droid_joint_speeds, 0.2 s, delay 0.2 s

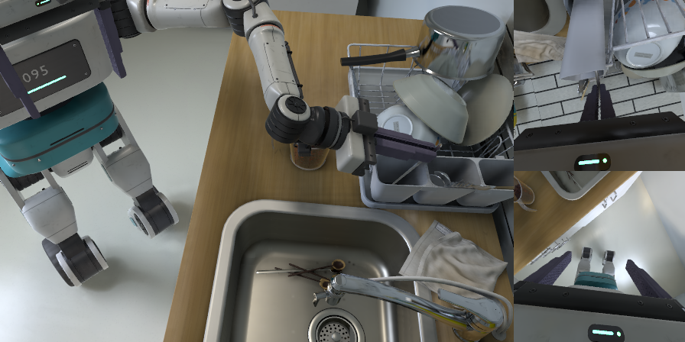R joints 158 -9 -130 51 -12 108 -134, 372 21 426, 0 0 -100, 0 -100 0, 128. L joints 108 33 -110 66 -145 80 84, 735 454 286, 60 73 -31, -75 65 8, 6. Torso joints 207. Camera 917 -77 869, -46 38 -80, 63 78 1

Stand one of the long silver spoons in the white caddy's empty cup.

[0.00, 0.00, 0.00, 0.00, 0.00, 0.00, 0.00, 0.00, 0.01, 0.00, 0.00, 0.01, 0.00, 0.01, 0.00, 0.84, 0.000]
